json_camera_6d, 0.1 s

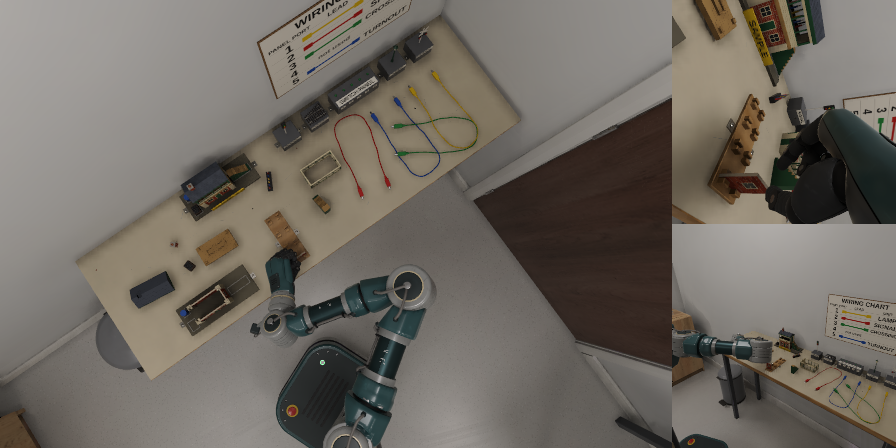R -115 95 1196, 43 -36 83, -55 -83 -7, 9, tips 15 30 124, 15 63 125, 6 43 74, -10 40 66, -21 39 59. Base. Camera 1277, 0 -10 -99
{"arm": {"position": [-0.115, 0.095, 1.196], "rotation": [-0.716, 0.428, 0.551, -0.552, -0.830, -0.074], "gripper": 0.009, "thumb": [0.015, 0.030, 0.124], "index": [0.015, 0.063, 0.125], "middle": [0.006, 0.043, 0.074], "ring": [-0.010, 0.040, 0.066], "little": [-0.021, 0.039, 0.059]}, "base": [0.000, 0.000, 0.000]}

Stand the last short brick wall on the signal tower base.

{"arm": {"position": [-0.113, 0.094, 1.201], "rotation": [-0.716, 0.429, 0.551, -0.553, -0.830, -0.073], "gripper": 0.009, "thumb": [0.015, 0.030, 0.124], "index": [0.015, 0.063, 0.125], "middle": [0.006, 0.043, 0.075], "ring": [-0.010, 0.040, 0.066], "little": [-0.021, 0.039, 0.059]}, "base": [0.000, 0.000, 0.000]}
